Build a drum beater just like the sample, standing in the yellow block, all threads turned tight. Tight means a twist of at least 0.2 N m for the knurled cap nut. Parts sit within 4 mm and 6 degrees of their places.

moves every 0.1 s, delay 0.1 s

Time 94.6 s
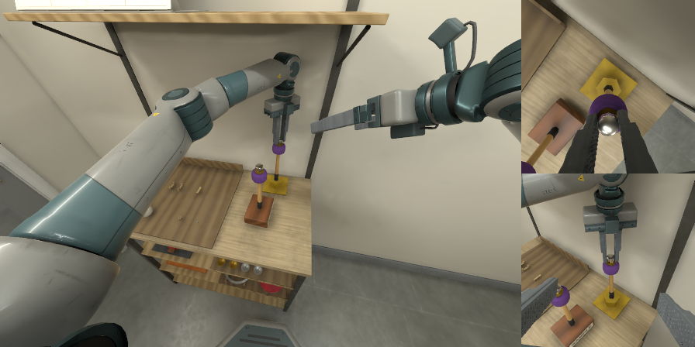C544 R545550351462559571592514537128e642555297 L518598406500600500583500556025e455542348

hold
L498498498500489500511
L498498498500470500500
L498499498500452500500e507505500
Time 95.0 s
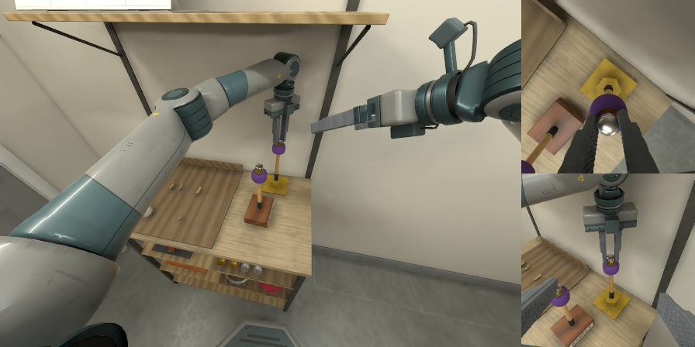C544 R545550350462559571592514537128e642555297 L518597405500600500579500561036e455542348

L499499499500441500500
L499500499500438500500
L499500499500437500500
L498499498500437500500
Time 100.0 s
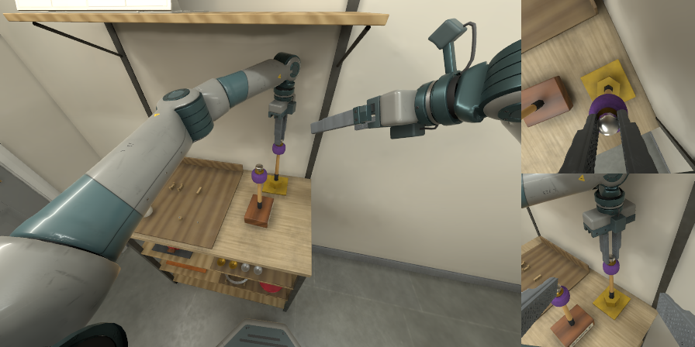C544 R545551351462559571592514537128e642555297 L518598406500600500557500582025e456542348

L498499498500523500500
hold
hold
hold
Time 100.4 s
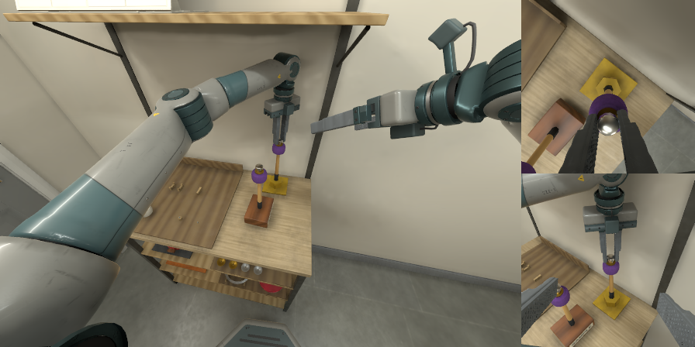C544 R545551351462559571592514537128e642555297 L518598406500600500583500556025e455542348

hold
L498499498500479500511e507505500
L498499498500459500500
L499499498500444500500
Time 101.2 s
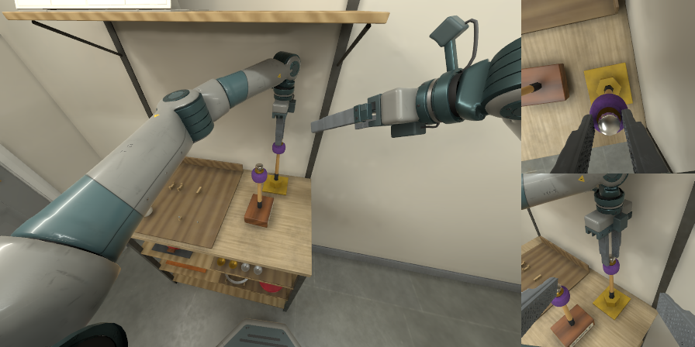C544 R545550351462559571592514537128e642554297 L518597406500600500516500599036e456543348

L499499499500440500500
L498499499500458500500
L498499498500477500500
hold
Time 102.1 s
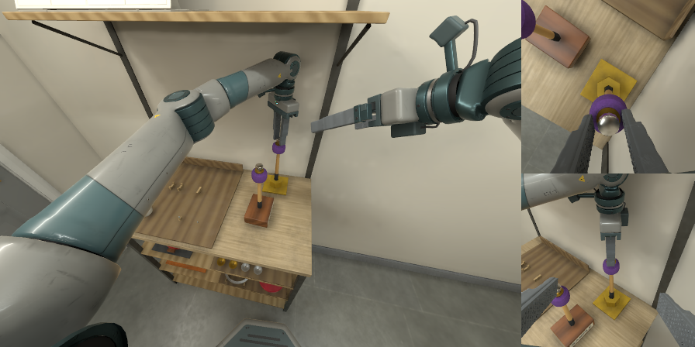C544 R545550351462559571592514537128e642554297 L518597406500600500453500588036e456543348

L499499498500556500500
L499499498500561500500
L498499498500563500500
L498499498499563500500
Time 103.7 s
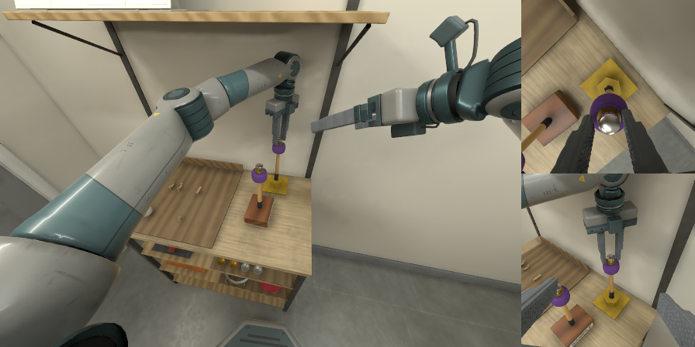C544 R545550351462559571592514537128e642554297 L518597406499600500565501576036e456542348

L499499498500438500500
L499499499501437500500
L498499499501437500500
L498499499501441500500
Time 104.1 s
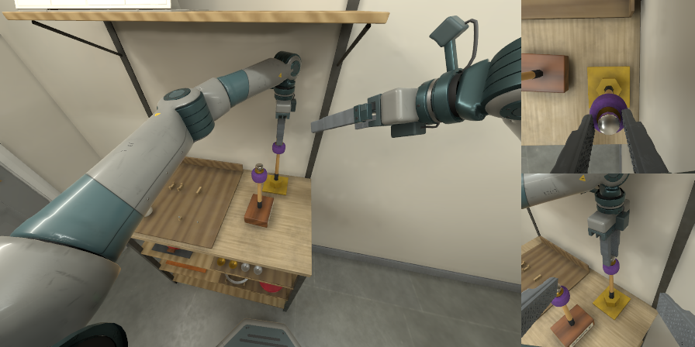C544 R545550351462559571592514537128e642554297 L518597406499600500498500600036e456542348

L498499498500458500500
L499499498500477500500
hold
hold
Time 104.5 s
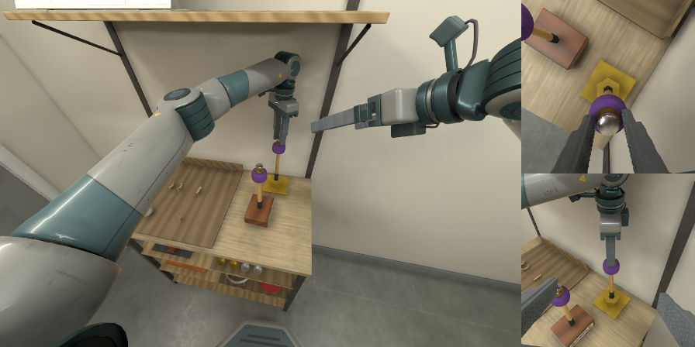C544 R545550351462559571592514537128e642554297 L518597406499600500454500589036e456542348

hold
hold
L498499498500521499464
L498499498500541499500
L498499499500556500500
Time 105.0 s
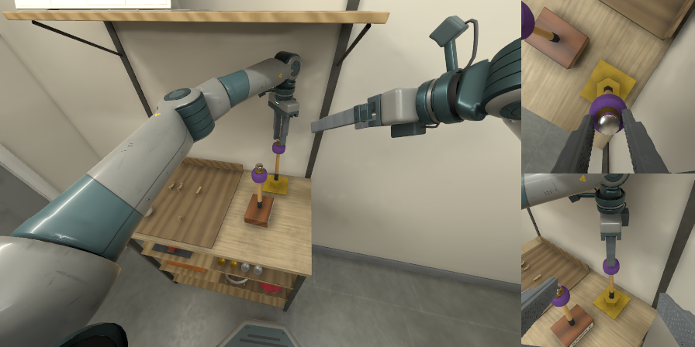C544 R545550351462559571592514537128e642554297 L518597406499600500457500590028e456542348

L499499498500561500500
L499499498499562500500
L499499498499563500500
L498499498499563500500
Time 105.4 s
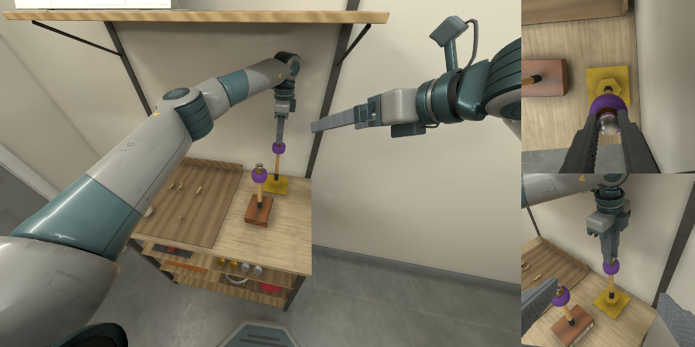C544 R545550351462559571592514537128e642554297 L518597406499600500523500597025e456542348

L498499498499560500500
L498499498499543500500
hold
hold
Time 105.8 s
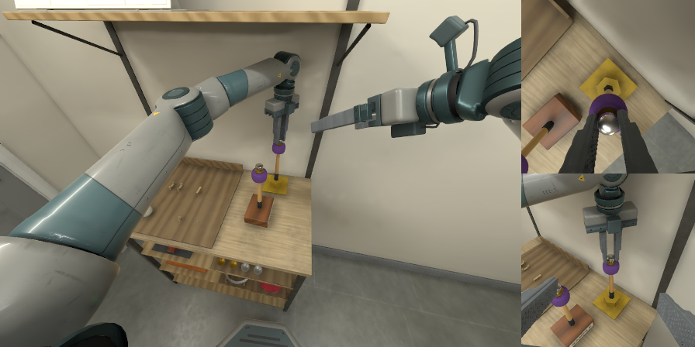C544 R545550351462559571592514537128e642554297 L518597406500600500579500561025e456542348

hold
hold
hold
L498499498500480500511
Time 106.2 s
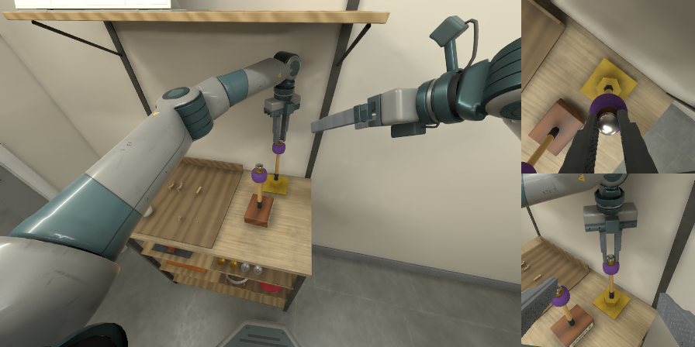C544 R545550351462559571592514537128e642554297 L518597406500600500583500556025e456542348

L498499498500459500500e506505500
L498499498500444500500
L499500498500439500500
L499500498500438500500
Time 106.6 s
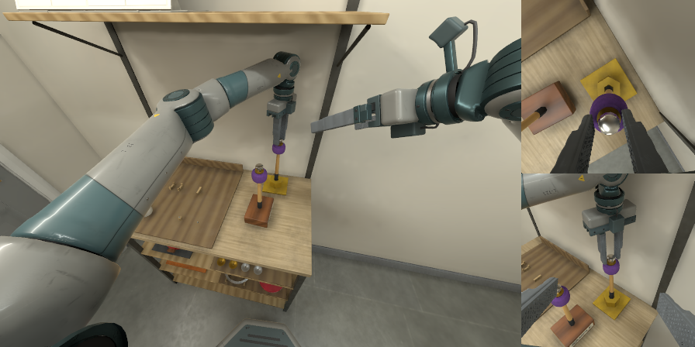C544 R545550351462559571592514537128e642555297 L518597406500600500550500586036e456543348

L499499498500437500500
L499499498500437500500
L498499499500441501500
L498499499500458501500
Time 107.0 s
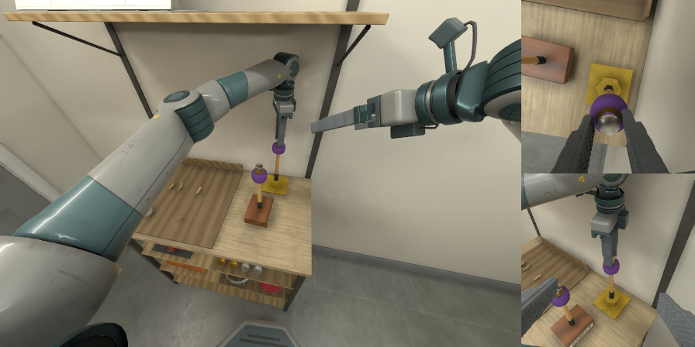C544 R545550351462559571592514537128e642555297 L518598405500600500480500598036e456543348

L498499499500477500500
hold
L498499498
hold
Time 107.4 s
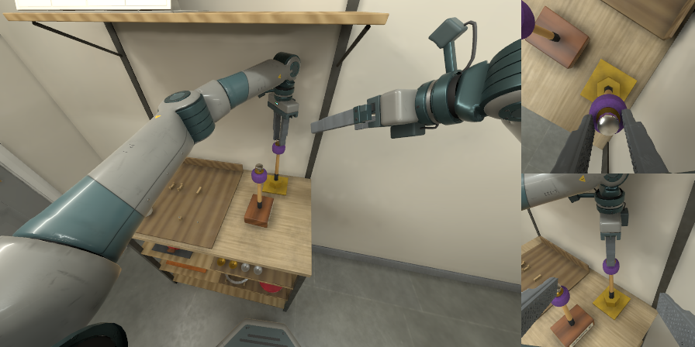C544 R545550351462559571592514537128e642555297 L518598406500600499453500588036e456543348

hold
L499499498500521500464
L499499499500541500500
L499499499500556500500
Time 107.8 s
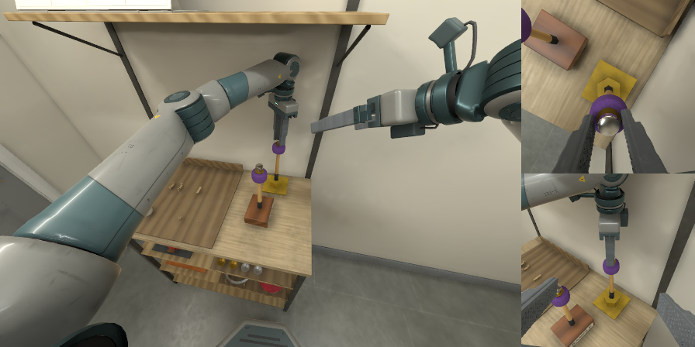C544 R545550351462559571592514537128e642555297 L518598406500600499463500593026e456543348

L499499499500561500500
L499499498500562500500
L499499498500563499500
L499499498500563499500
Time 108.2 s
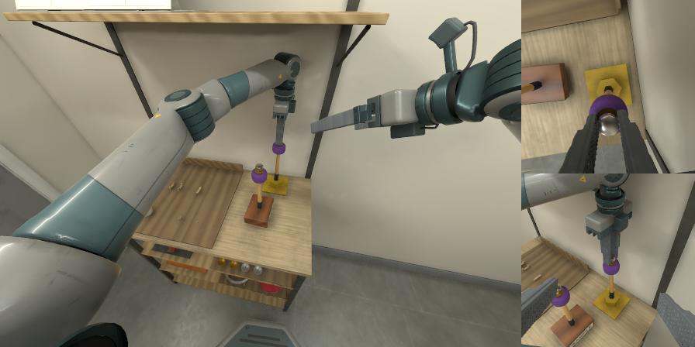C544 R545550351462559571592514537128e642555297 L518598406499600500532501595025e456543348

L498499498500560499500
L499499498500543500500
L499499498500524500500
hold
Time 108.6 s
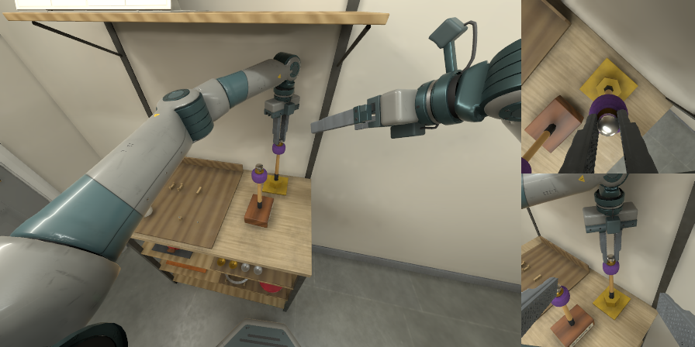C544 R545550351462559571592514537128e642555297 L518598406499600500580500559025e456543348

hold
hold
hold
L498499497500480500511
L498499497500460500500
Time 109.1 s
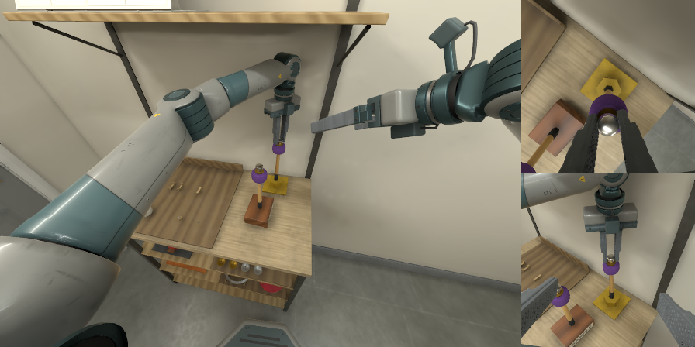C544 R545550351462559571592514537128e642555297 L518598406499600500583501556025e456542348

L498499498500444500500
L498499499500439500500
L499499499500438500500
L499499499500437500500
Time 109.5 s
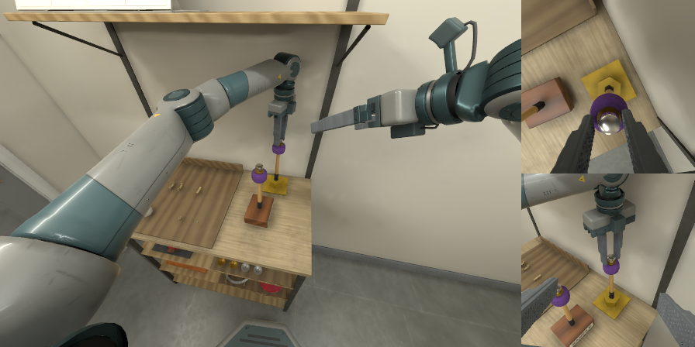C544 R545550351462559571592514537128e642555297 L518598406499600500543501590036e456543348

L499499498501437500500
L498499498501440500500
L498499498501458500500
L498499499500477500500
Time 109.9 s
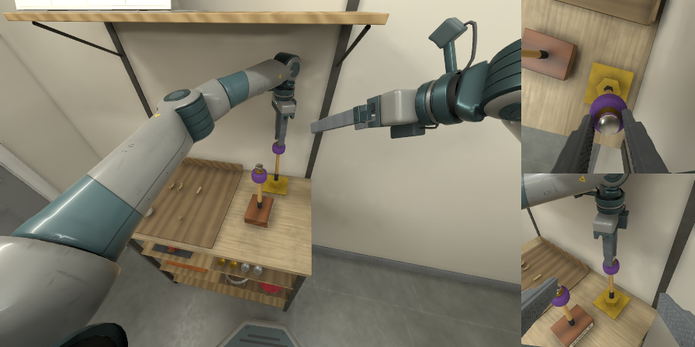C544 R545550351462559571592514537128e642555297 L518598406499600500472500596036e456543348

hold
hold
L499498498
hold
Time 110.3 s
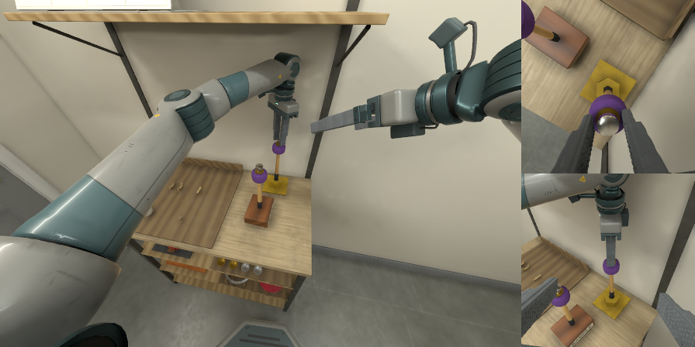C544 R545550351462559571592514537128e642555297 L518598406499600500453500588036e456543348

L498499498500511500464
L498499498500531500500
L499499498500548499500
L499499498500559499500
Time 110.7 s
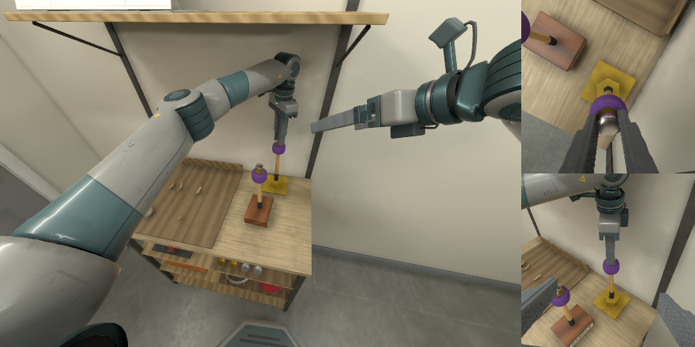C544 R545550351462559571592514537128e642555297 L518598406499600500464500593026e456543348

L499499498499562500500
L499499498499563500500
L499499498499563500500
L499499498499563500500
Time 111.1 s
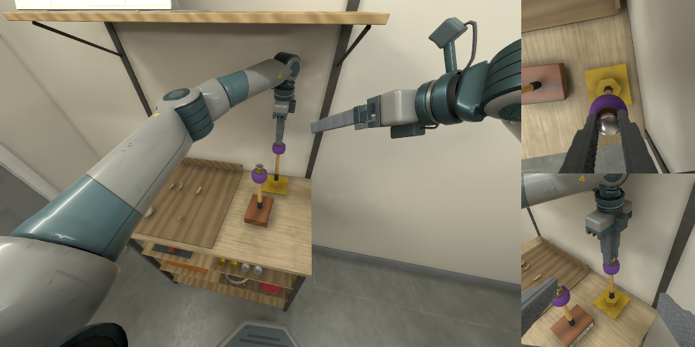C544 R545550351462559571592514537128e642555297 L518598406499600500532500595025e456542348

L498499497499552500500
L498499497500533500500
hold
hold
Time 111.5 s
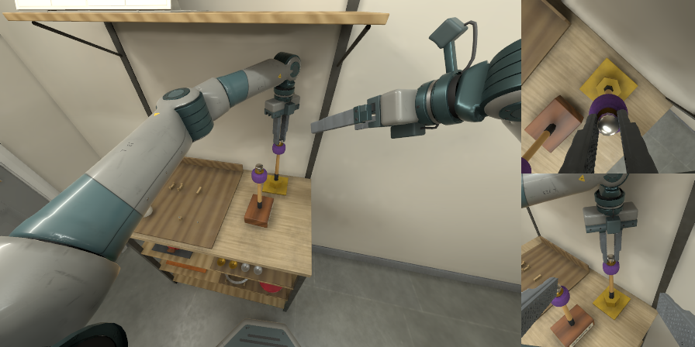C544 R545550351462559571592514537128e642555297 L518598406499600500581500559025e455542348

hold
hold
L499499498499480500511
L499499498500460500500e509505500
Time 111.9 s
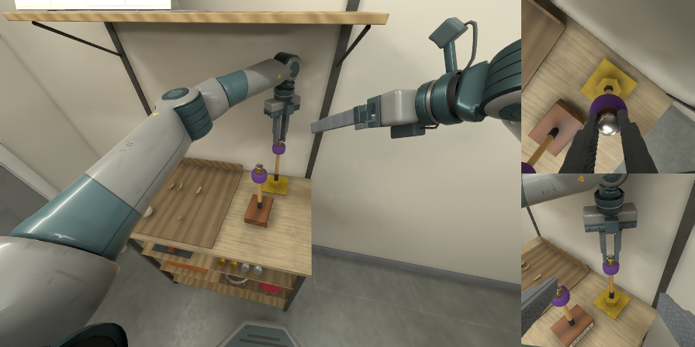C544 R545550351462559571592514537128e642555297 L518598406500600500583500556025e455542348

L499499498500444500500
L498499499500439500500
L498499499500438500500
L498499499500437500500
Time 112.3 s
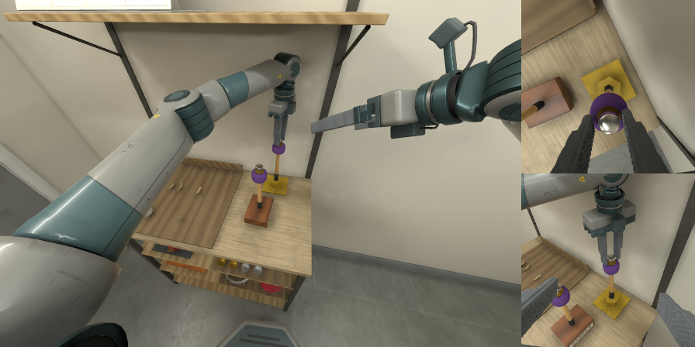C544 R545550351462559571592514537128e642555297 L518598406499600500542500591036e456543348

L499499498500437500500
L498499498501441500500
L498499498501458500500
L498499499500477500500
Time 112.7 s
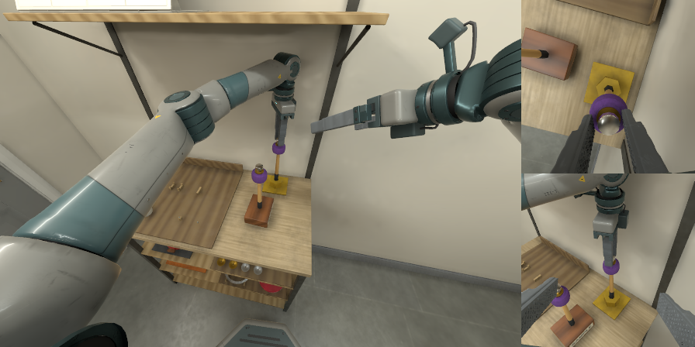C544 R545550351462559571592514537128e642555297 L518598406500600500472500596036e456544348

hold
hold
hold
hold
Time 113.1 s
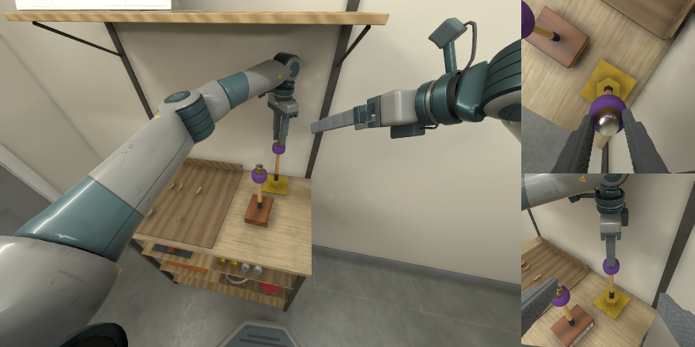C544 R545550351462559571592514537128e642555297 L518598406500600500453500588036e456544348

L498499498500521500464
L498499498500541500500
L499499498500556500500
L499499498500561500500
